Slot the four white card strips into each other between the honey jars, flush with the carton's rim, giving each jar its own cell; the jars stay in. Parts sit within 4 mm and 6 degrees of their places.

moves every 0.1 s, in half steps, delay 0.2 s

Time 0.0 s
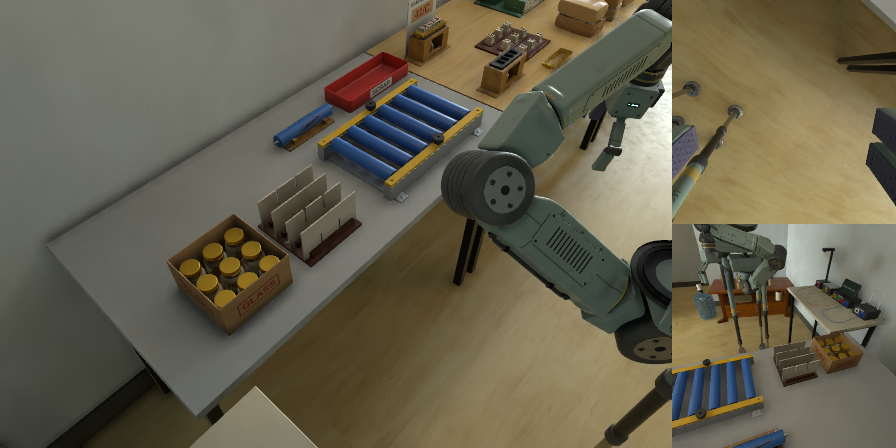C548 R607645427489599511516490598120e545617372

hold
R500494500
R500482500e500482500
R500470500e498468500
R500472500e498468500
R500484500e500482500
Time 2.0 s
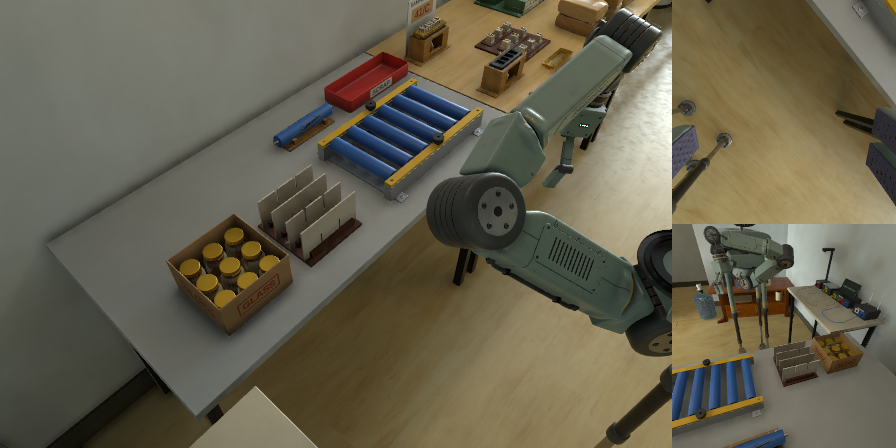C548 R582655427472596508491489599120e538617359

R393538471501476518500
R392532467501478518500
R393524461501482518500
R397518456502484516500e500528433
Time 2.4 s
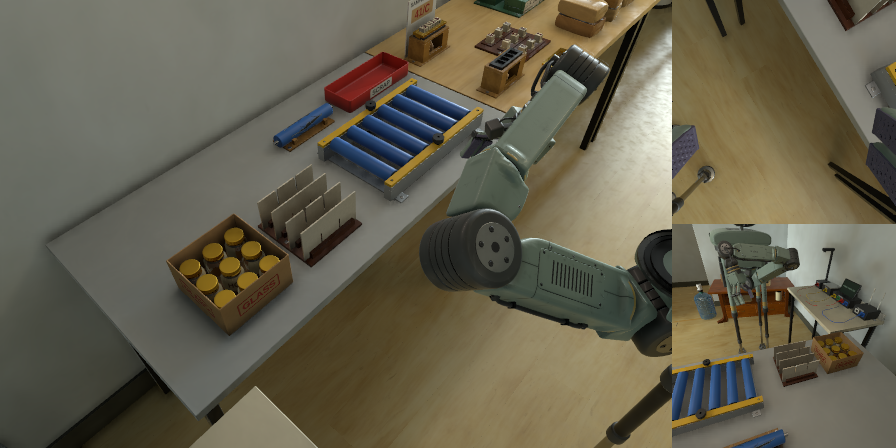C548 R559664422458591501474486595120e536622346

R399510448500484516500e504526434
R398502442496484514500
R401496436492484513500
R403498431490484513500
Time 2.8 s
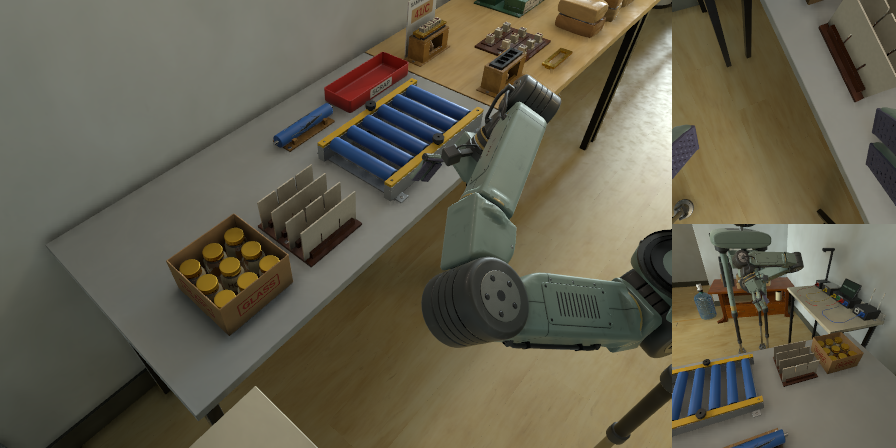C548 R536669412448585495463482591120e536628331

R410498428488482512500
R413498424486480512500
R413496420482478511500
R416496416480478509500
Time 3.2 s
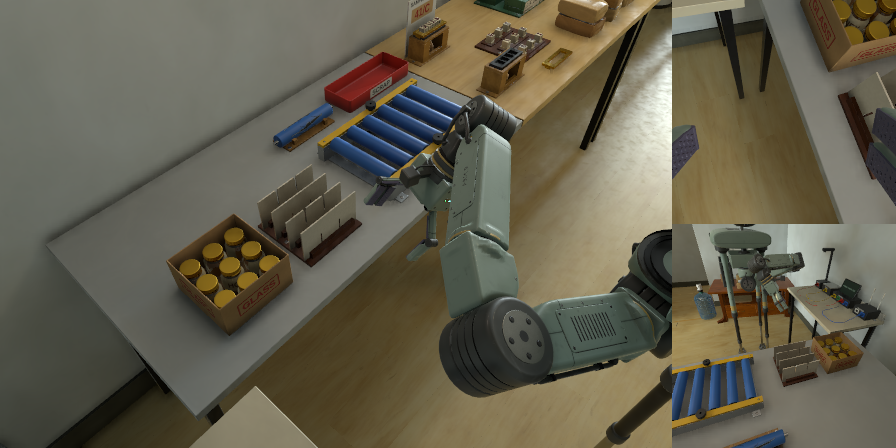C548 R515669397442580483453485587120e540629319

R420496417478476509500e512492486
R422498415478474509500
R429498422478476509500
R440496432481480507500
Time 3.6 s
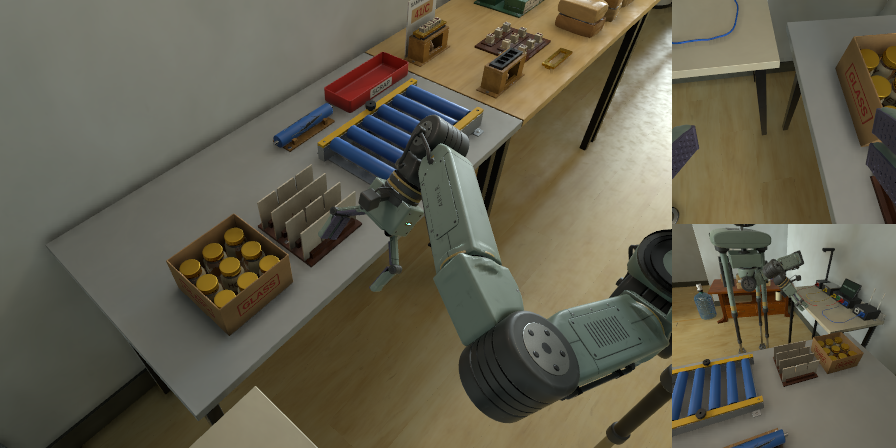C548 R497668379442572462439493579120e544628313

R459496453487486506500
R476496472493492505500
R488498488
R496498497
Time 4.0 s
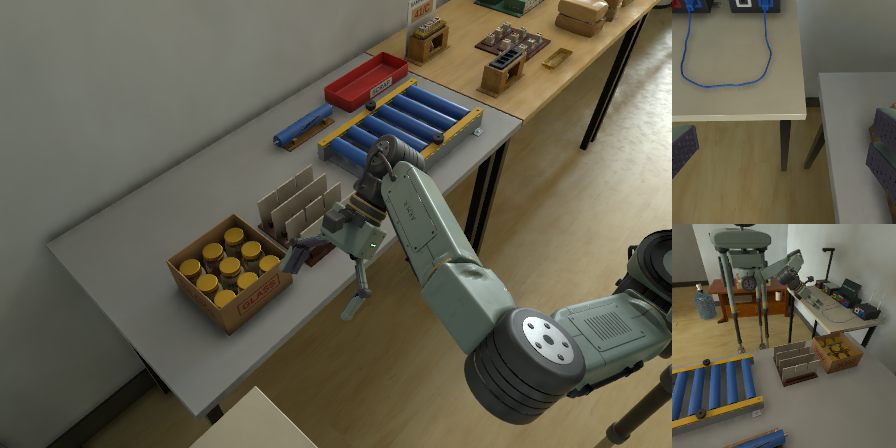C548 R484668365446563445428500569120e545626313

hold
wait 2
B503497500
B507492500
B512486500
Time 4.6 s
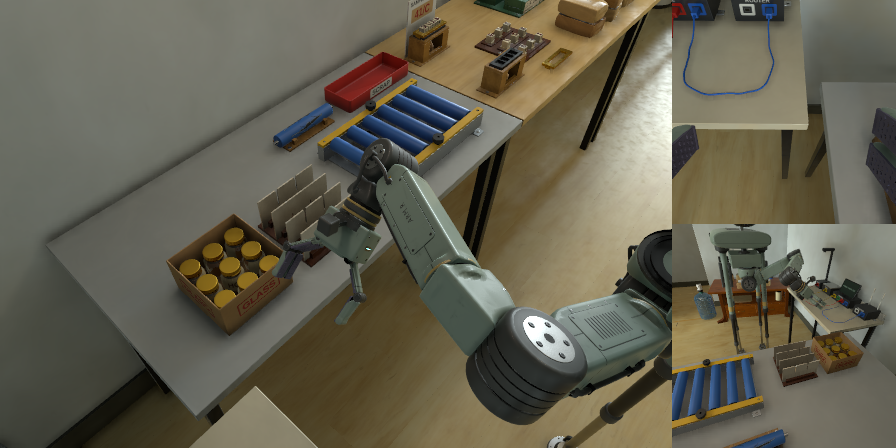C548 R482668363446562443427500568120e545626313

B517481500
B521477500
B525472500
B528468500
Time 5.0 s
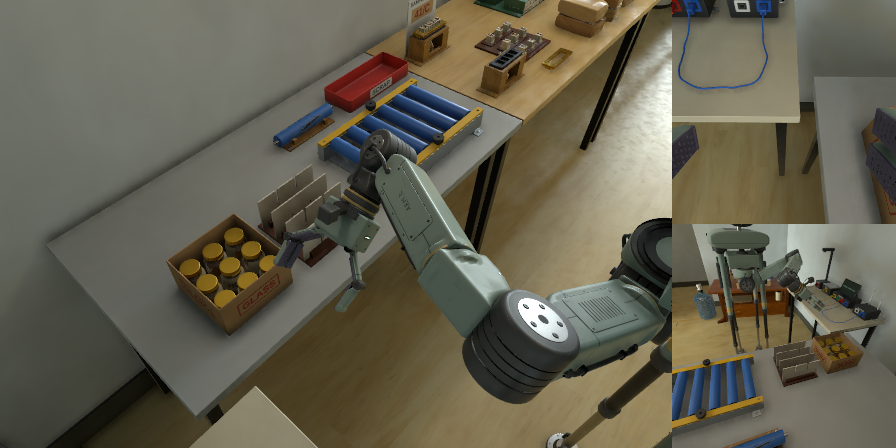C548 R482668370446562443427499569120e545626320

B532464500
B534461500
B536459500
B537458499
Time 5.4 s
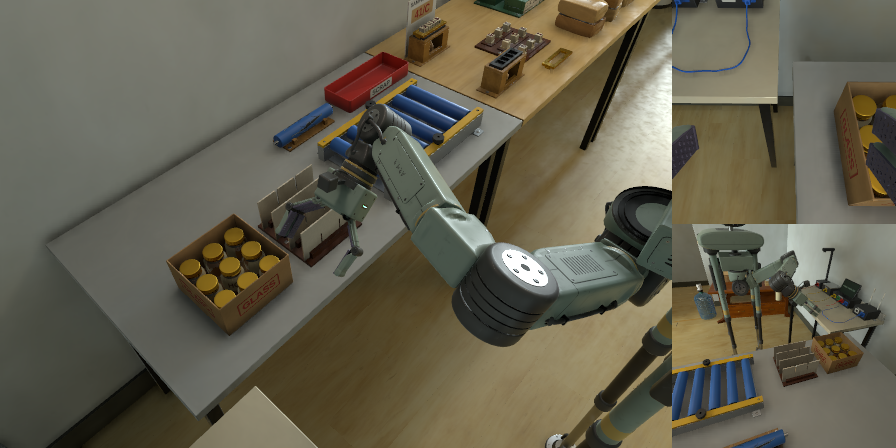C548 R482668388446562443427499569120e544626338

B537459499
B536460500
B535461500
B534462500
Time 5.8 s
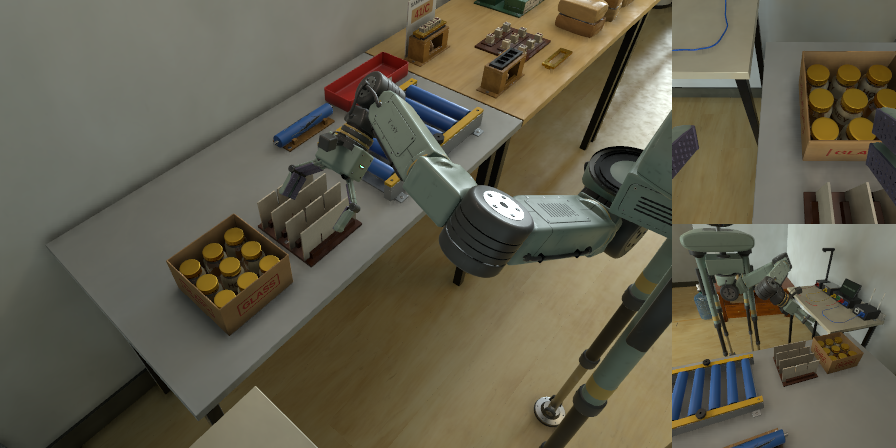C548 R481668414446562443427500569120e544626363

B532464500
B529467500
B526471500
B521476500
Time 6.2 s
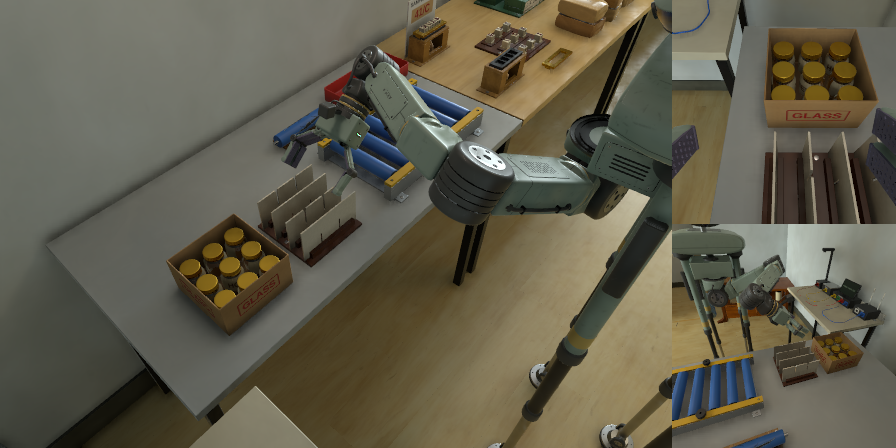C548 R481668436446562443427500569120e543626385

B517481500
B513486500
B508491500
hold
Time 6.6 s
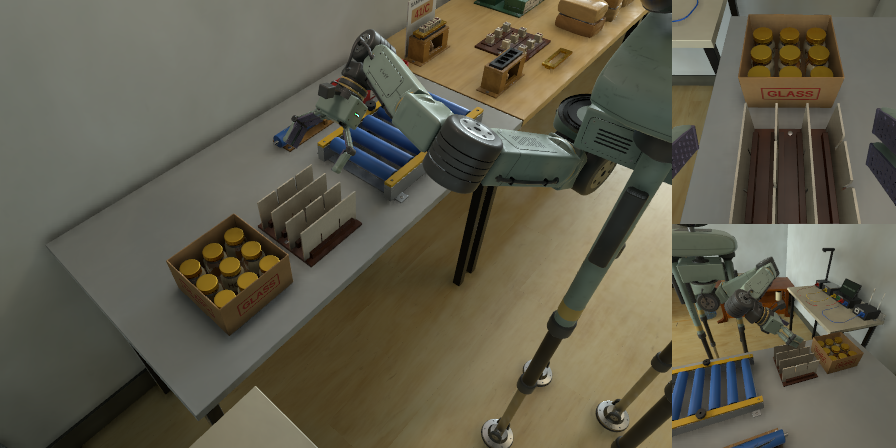C548 R481668451446562443427500569120e543626400

hold
hold
hold
hold
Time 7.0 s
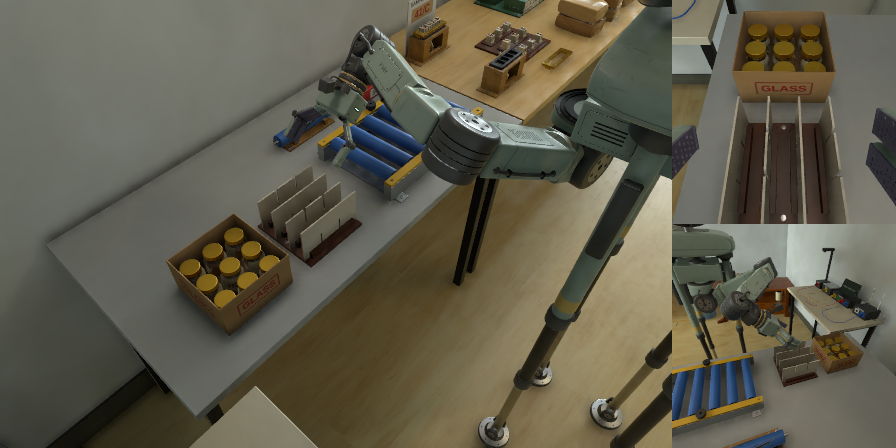C548 R481668454446562443427500569120e543626403

hold
hold
R499514492500500500460
R496526483500500500460
R495534479500500500460
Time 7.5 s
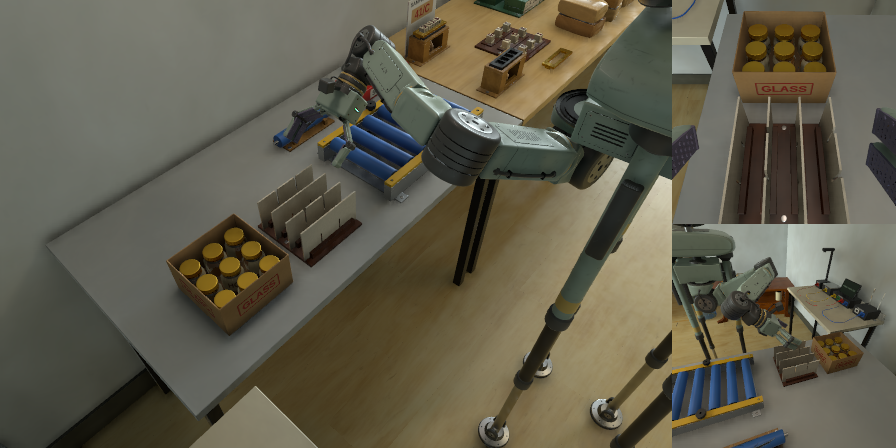C548 R481668454446562443427500569120e543626403

R495536479500500500460
R497536477500500500460
R497534477500500500460
R495536481500500500460
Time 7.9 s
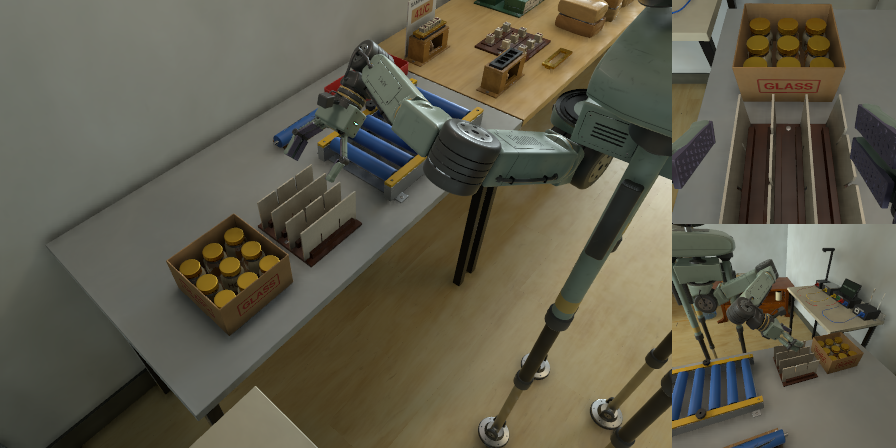C548 R480675450446562443427500569097e543629400

R493536481500500500460
R493538481500500498460
R492538485500500500460
R492538489
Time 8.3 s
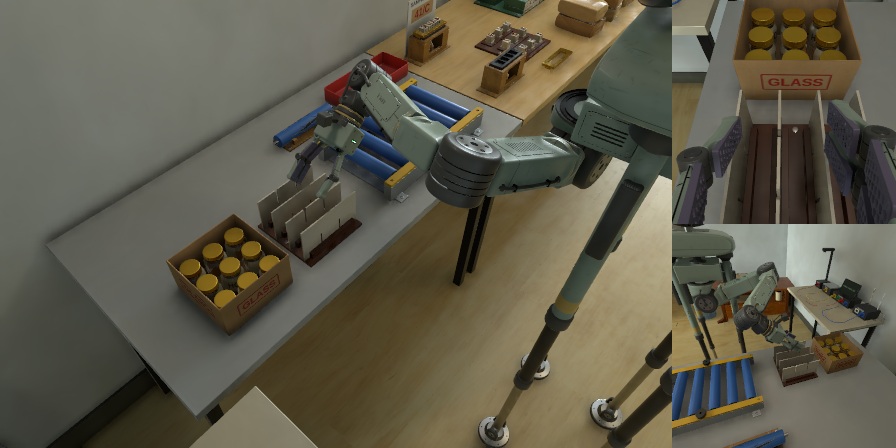C548 R479683445446562443427500568061e544632396

R492538489
R492534489
R493524493
R496512497
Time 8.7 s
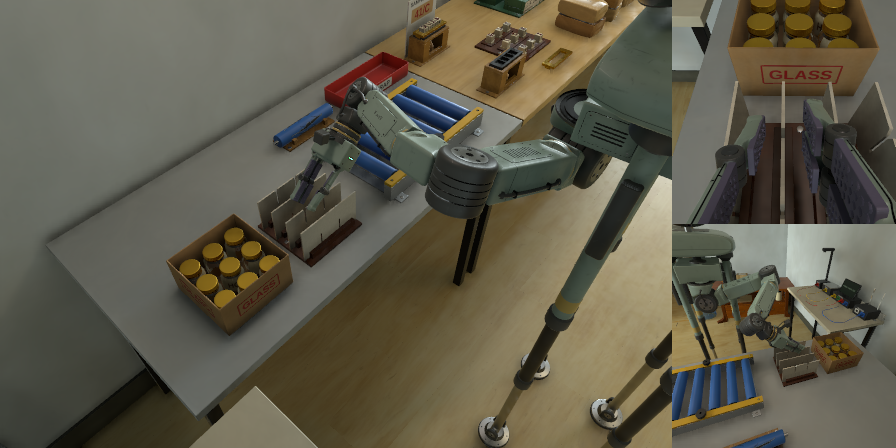C548 R477691442446562443427500568024e543636395

R500504500
hold
R500500500500500498479
hold
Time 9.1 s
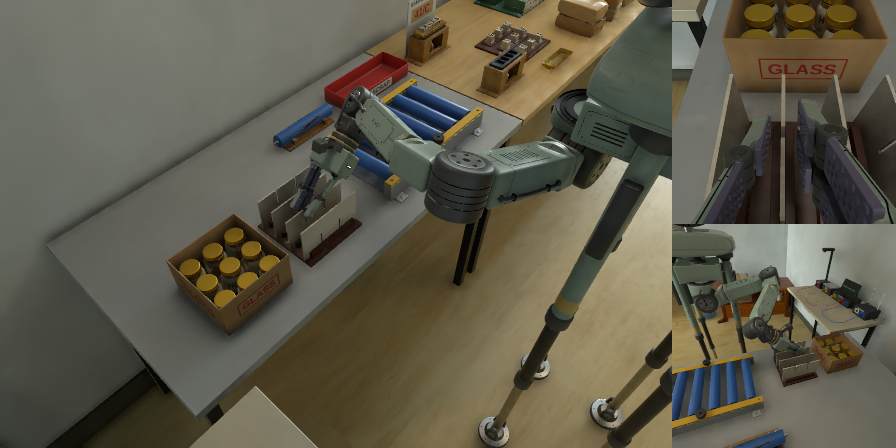C548 R476695441446562443427500568021e543638394

hold
hold
hold
hold
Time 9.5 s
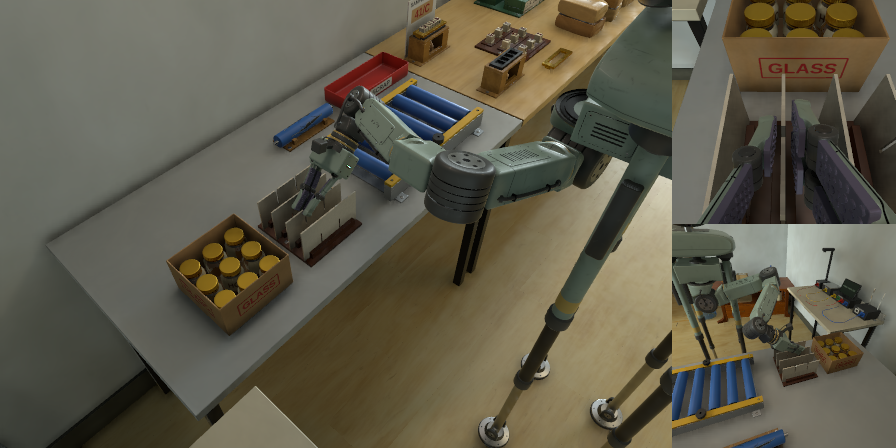C548 R476695441447562443427500568007e543638394

hold
hold
hold
hold
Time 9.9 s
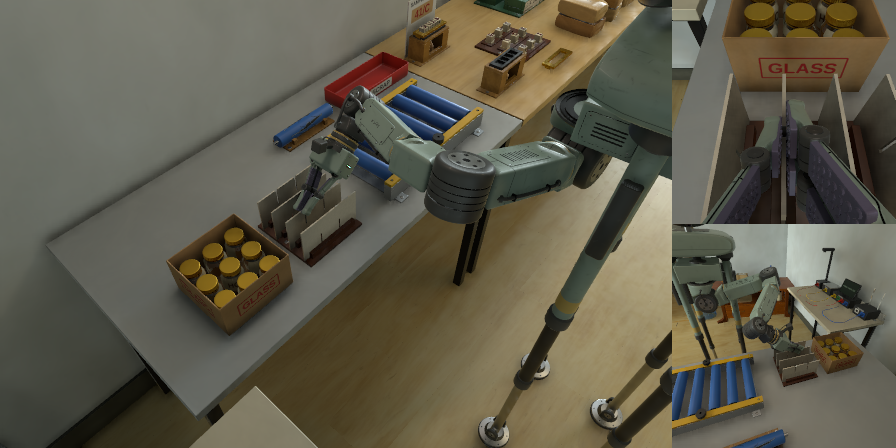C548 R476695441447562443427500568002e543638394

R500482500
R500460500
R500434498
R500416498
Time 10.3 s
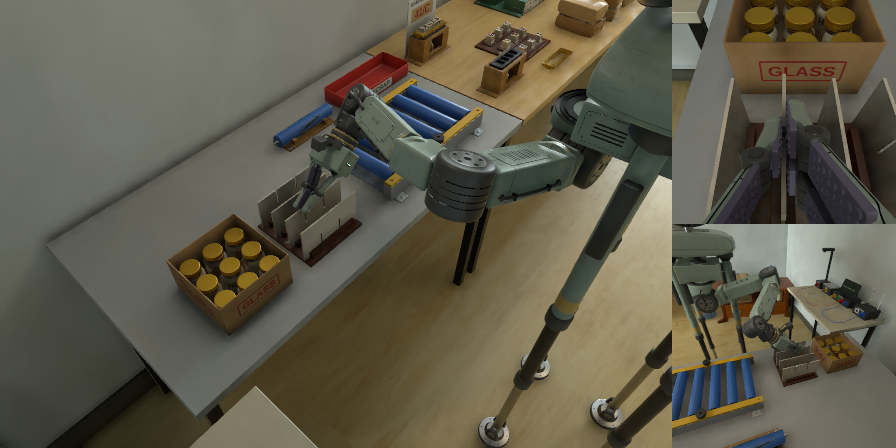C548 R476692441447562443427500569002e543637394

R496406497500502502500e519472493
R491406495500510500500e519490483
R474428482500526498500e532502460
R458454471500544500500
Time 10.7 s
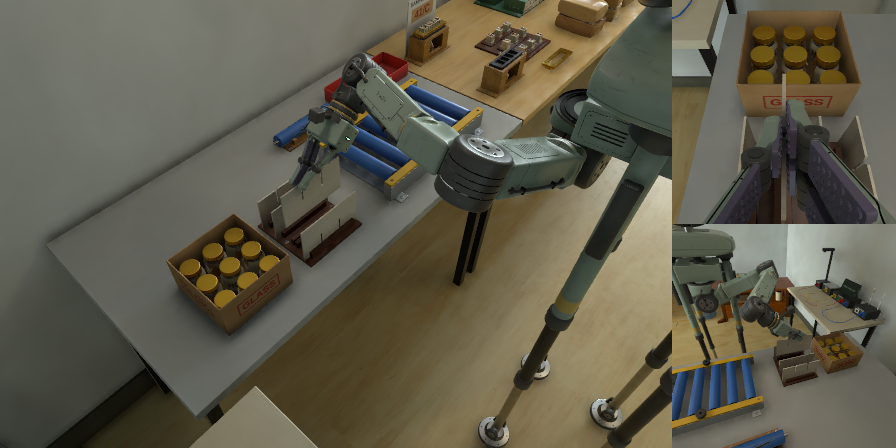C548 R475673441445562444429500570002e547631394

R447476464500554500500
R445494463500556500500
R443502463500556498500
R443502461502556498500
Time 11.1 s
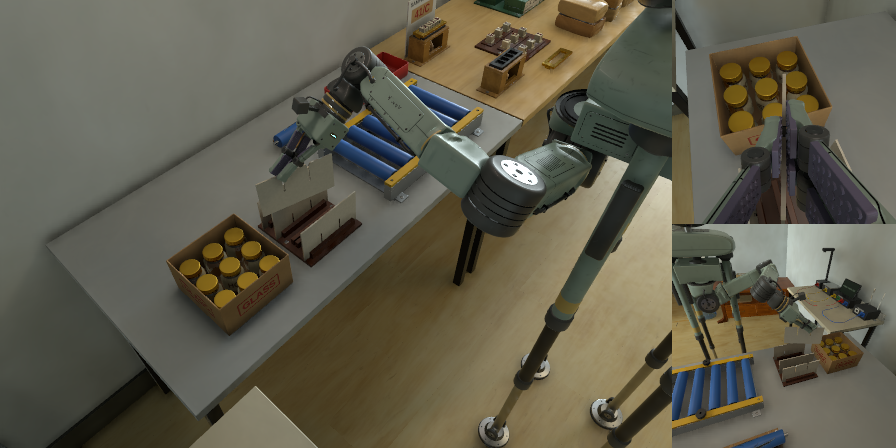C548 R466664434432564464454501589002e556633383

R444502459502556500500
R443504461502556500500
R445504463500556500500
R445502461500556500500
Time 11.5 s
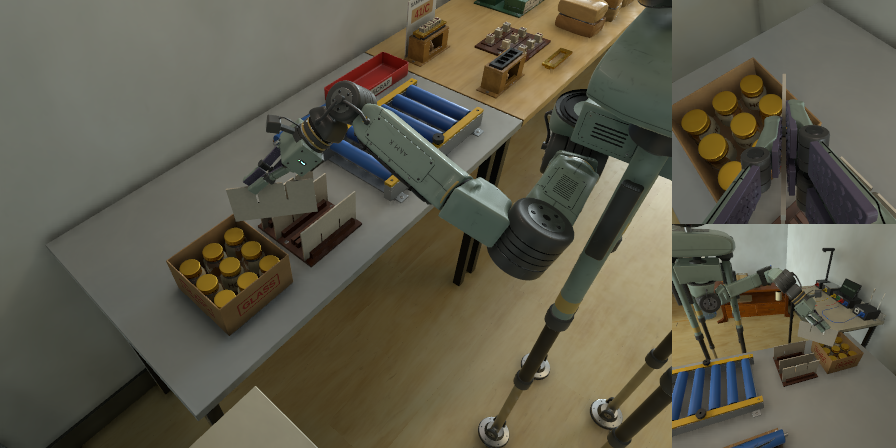C548 R454664426424565495494501600002e565643371

R444502459500556500500
R444504459502556498500
R447504462500554500500
R449506464500552500500
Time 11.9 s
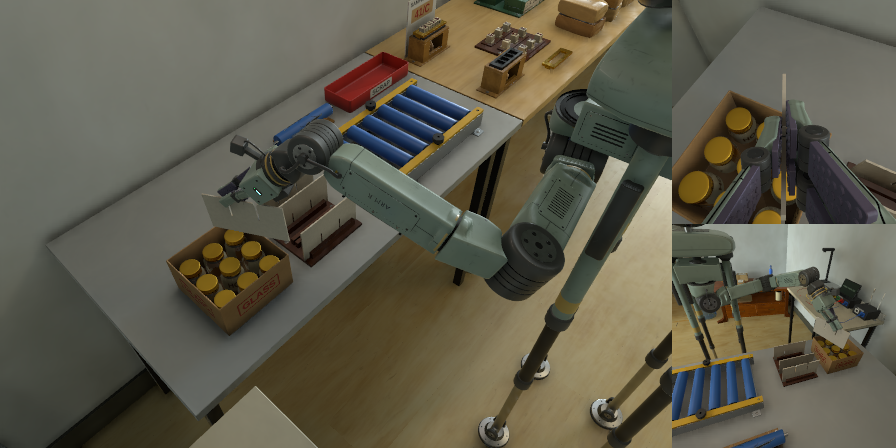C548 R442665417430566527536500593002e564654369

R453516466500540500500
R460524472498526502500
R473524480498512502500
R486516488
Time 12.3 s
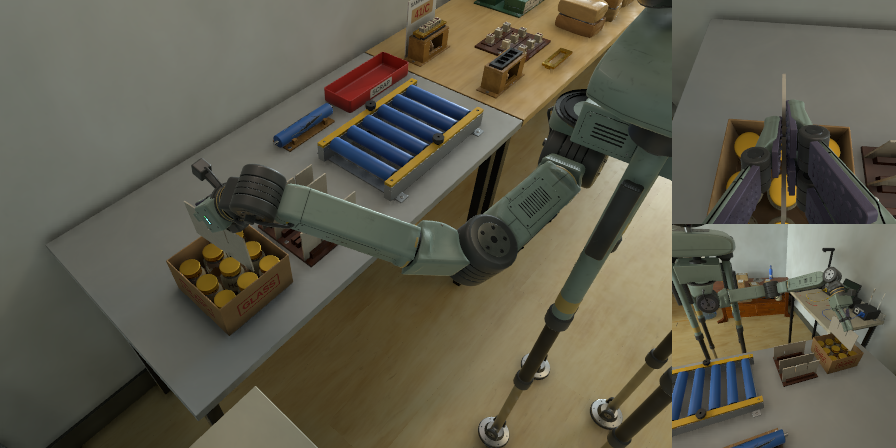C548 R431667410444566551566498575002e551659379

R495508493498500500500
hold
hold
R500502500
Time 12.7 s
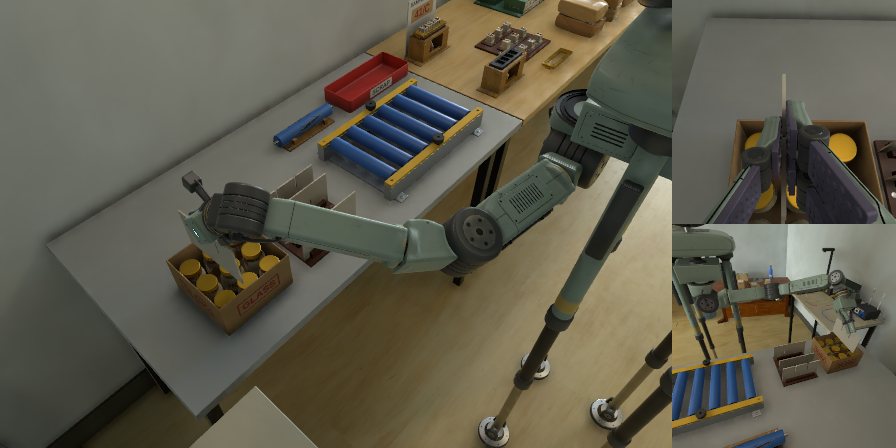C548 R428670408446566552568499573002e546660383

R498504498
R496508497
R496510497
R498512500
R500510500
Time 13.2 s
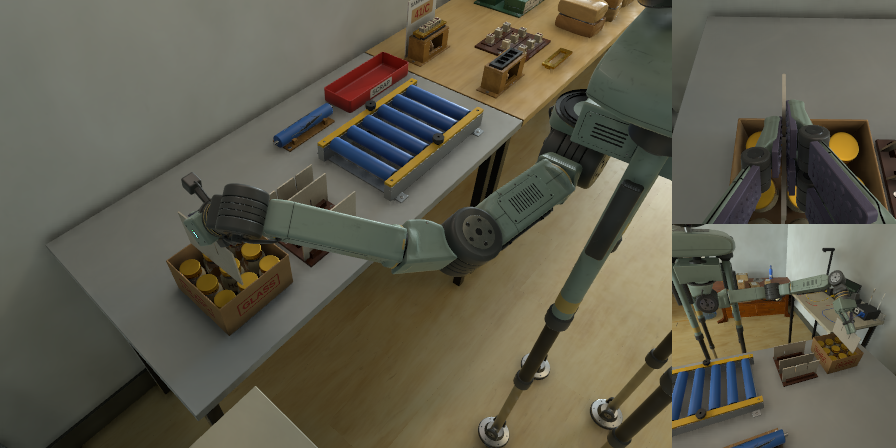C548 R428671408446566552568499573002e546660384

R498510502
R498508502502500502500
R500508500
R503506496503500505500
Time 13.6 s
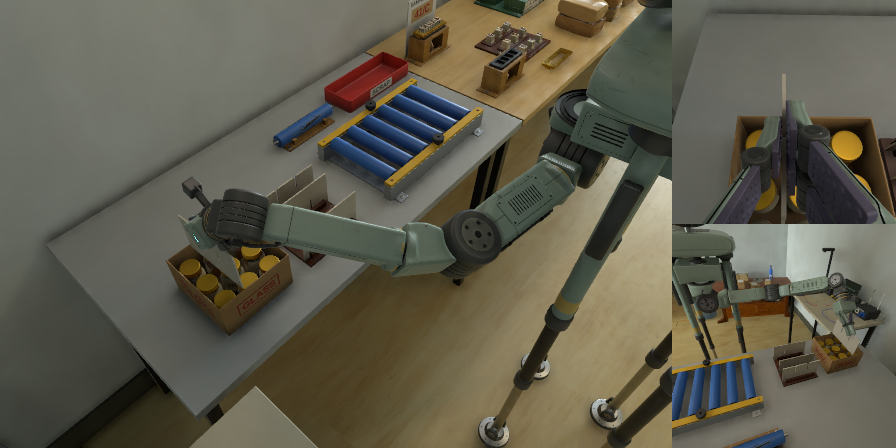C548 R427673408446566552568499573002e546661383

R505506497505500505500
R505508497505500505500
R503506496
hold
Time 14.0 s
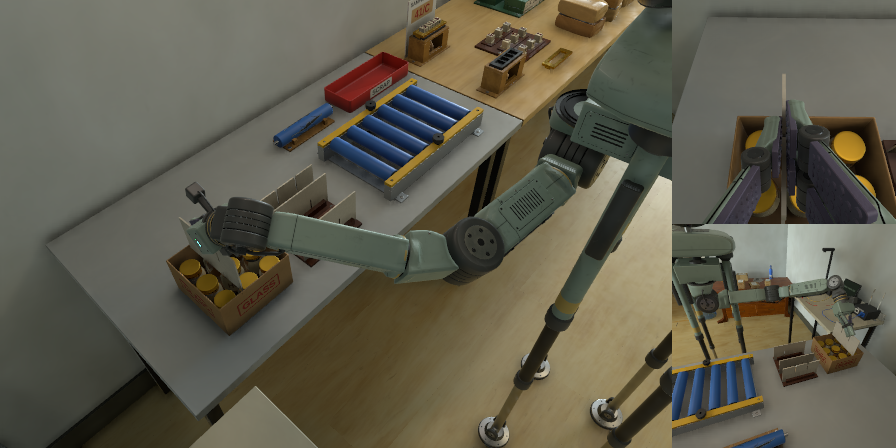C548 R428675407444563553568499573002e548664381

hold
R500514502
R500528502
R500542500500498500500
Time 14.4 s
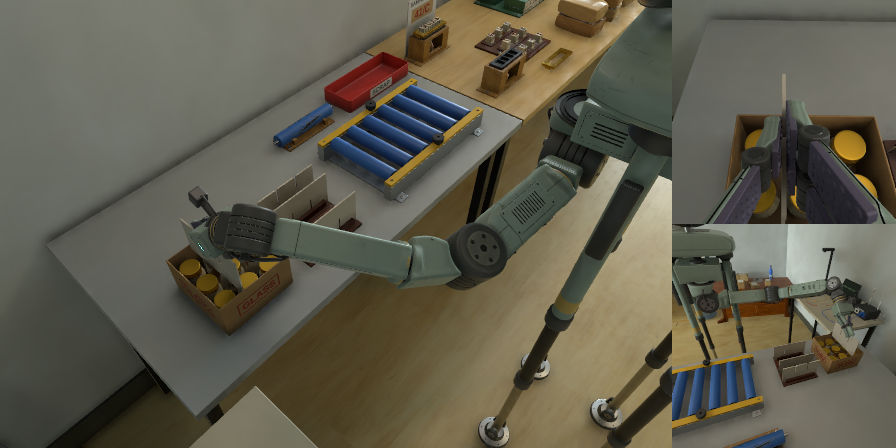C548 R428676407443562554568499573002e549666381

R500548500
R500550500500498500500
R500552498500496500500
R500546498500496500500
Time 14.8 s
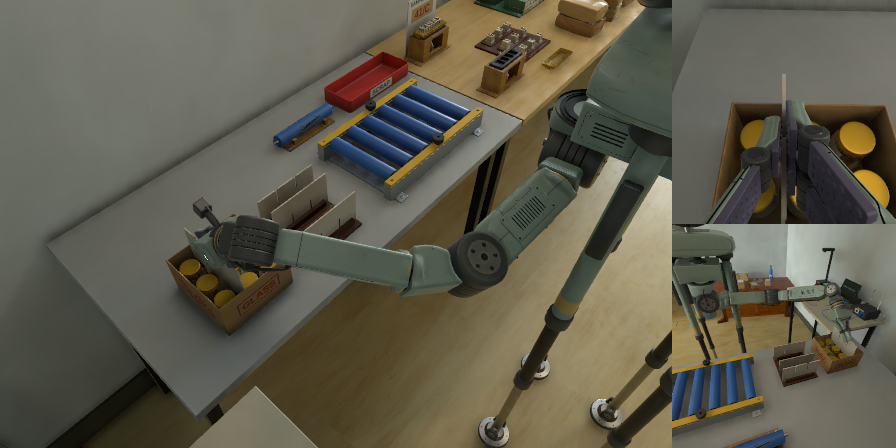C548 R428684407443562554568499574002e550671379

R500534500500496500500
R500522502
R500516500
hold
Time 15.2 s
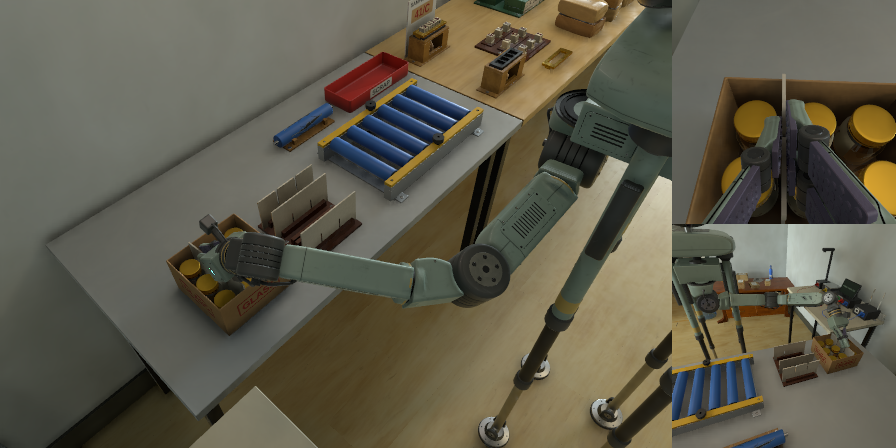C548 R428694407441562552566499575002e552677378

hold
R500502500
hold
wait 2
R500500500500500500510
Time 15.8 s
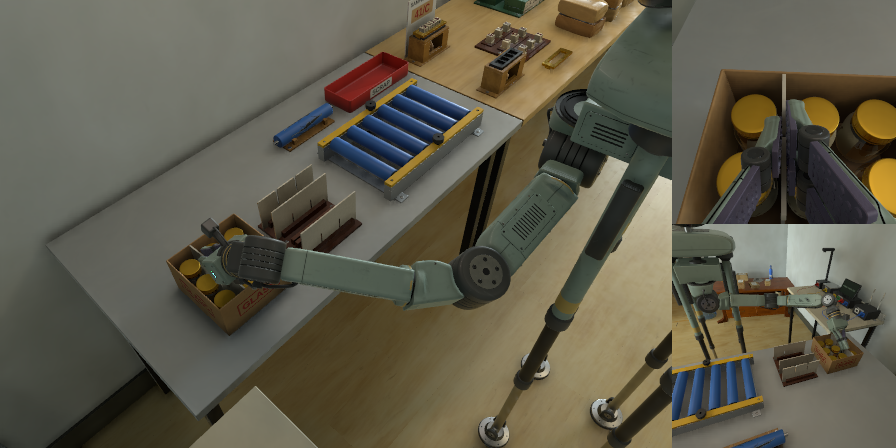C548 R428696407441562552565499576002e552678378

hold
R500490500500500500505
R500472500
R501450504500496500500
R506430511500490500500
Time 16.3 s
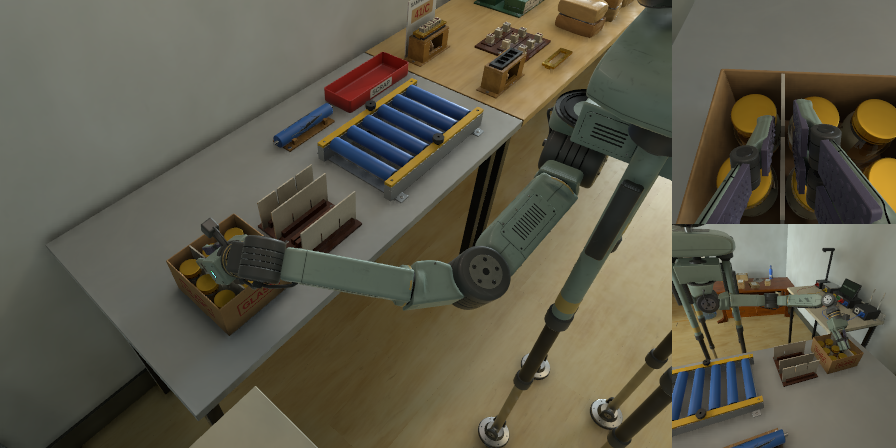C548 R428695407441562552565499576015e552677378

R516428525500476500513
R530446545500460500500
R539474561500450500500
R542492567500448500500e536454475
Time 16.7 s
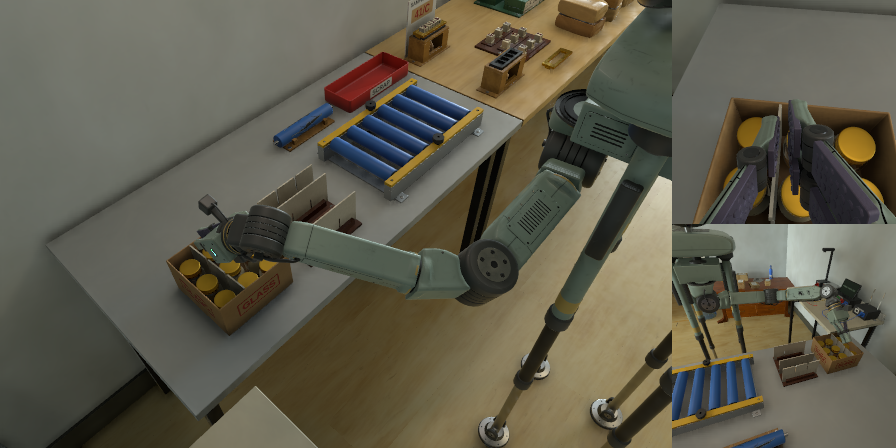C548 R430682410436562545558499582007e555670375

R546500572502446500500e515452492
R544502569502446500500e490454511
R544500569500444500500e467458527
R544500569500444500500
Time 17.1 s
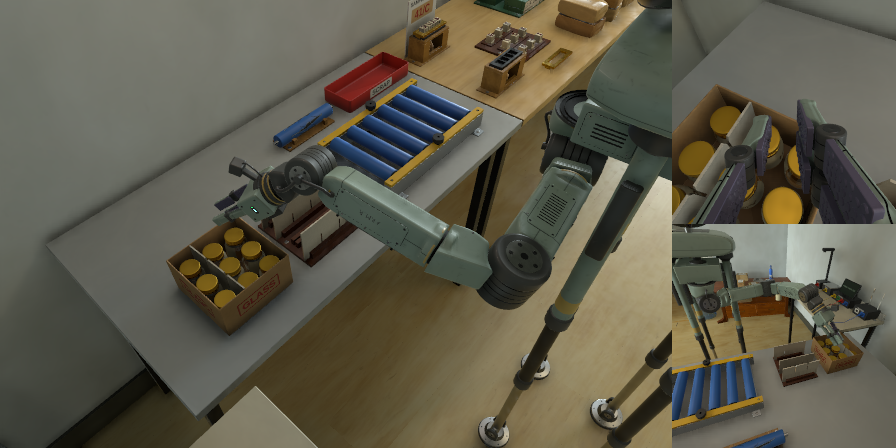C548 R439678424424562517522500598020e562660370

R544500569500442500500
R544500567500442500500
R546500568500444500500
R548500568500444500500
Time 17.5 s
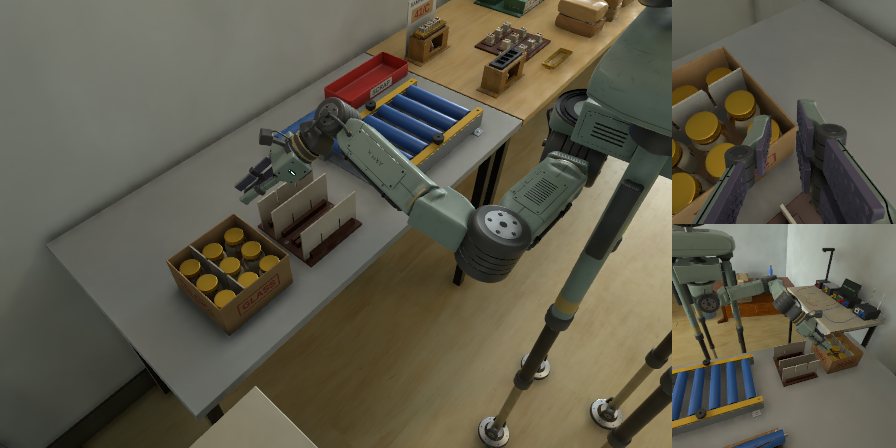C548 R449679439423561484480500598020e552652378

R548500572500444498500e434454615
R548502572500446498500e447440621
R543498563500458500500e464452604
R533498548500476500500e481468570
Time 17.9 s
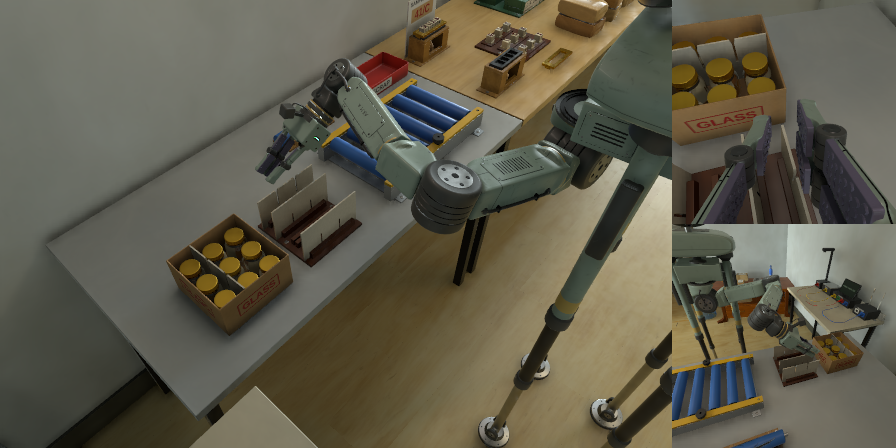C548 R459679454435561455443500582020e537644400

R520500527500490498500e495478536
R508500513
hold
hold
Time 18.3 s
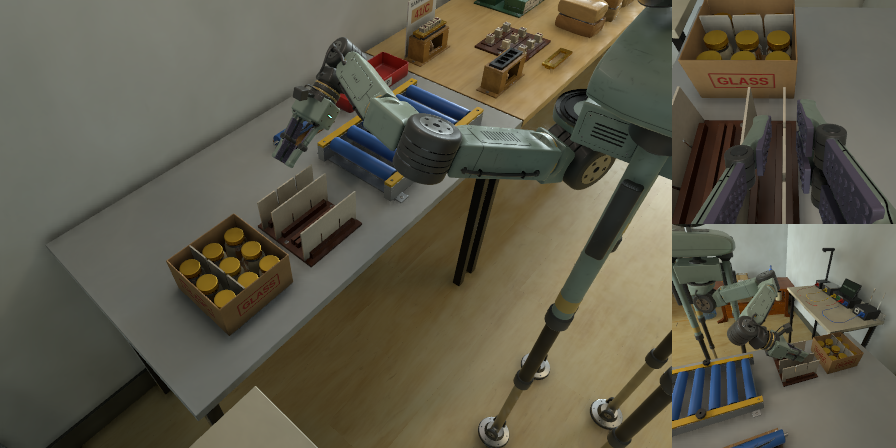C548 R466678464446560442427500568020e532636416

hold
R495512493
R486528486
R479546477
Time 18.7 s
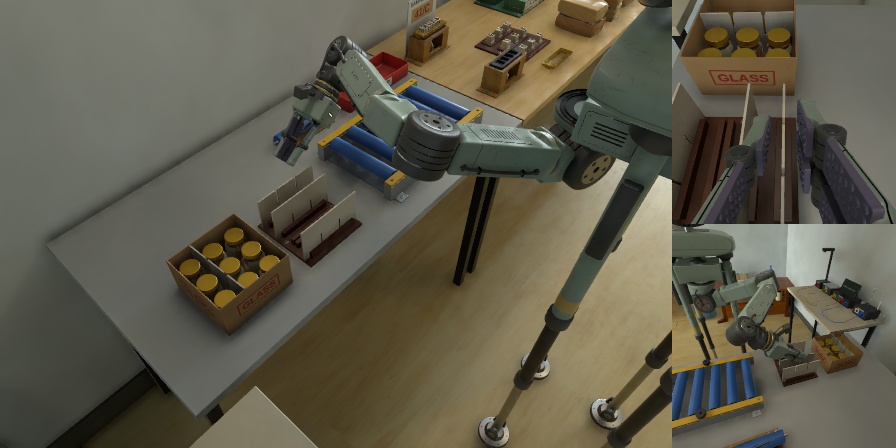C548 R466678465446561442427500568020e532635416

R476554472
R476550474
R481540481
R486530486
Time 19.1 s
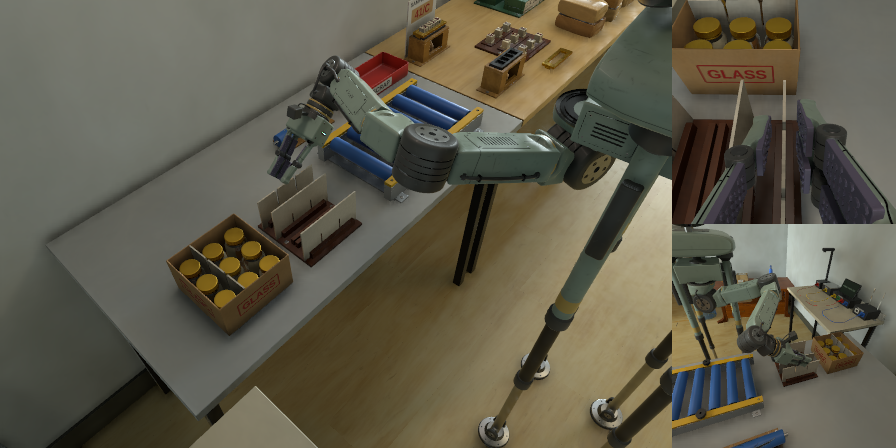C548 R462689460446561442427500568020e532640414

R491522491
R495512495
hold
hold
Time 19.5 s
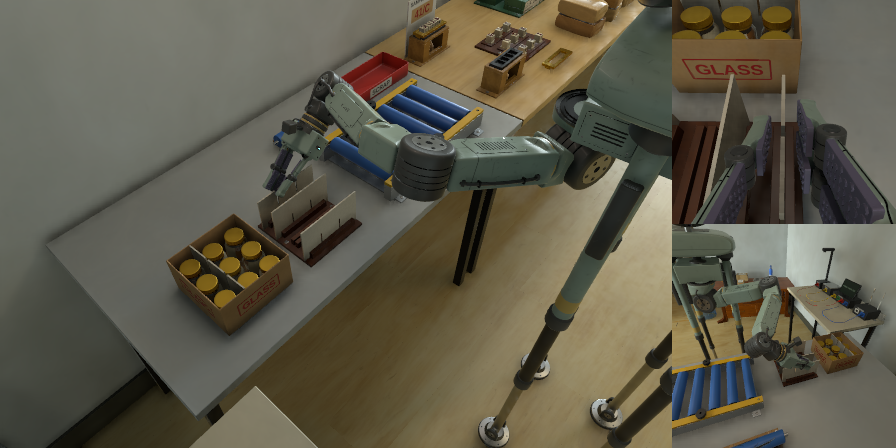C548 R459695457446561442427500568020e531643412

R502498500500500500480
hold
hold
hold
hold
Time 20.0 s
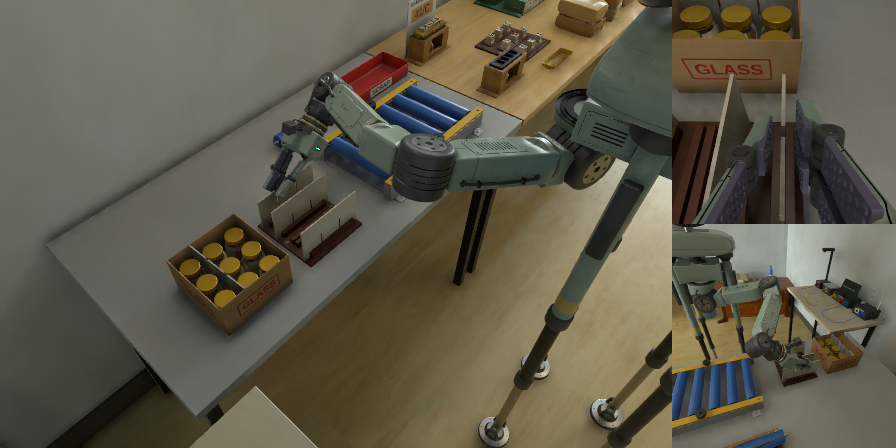C548 R459695457446561442427500568015e531644412

hold
hold
hold
hold
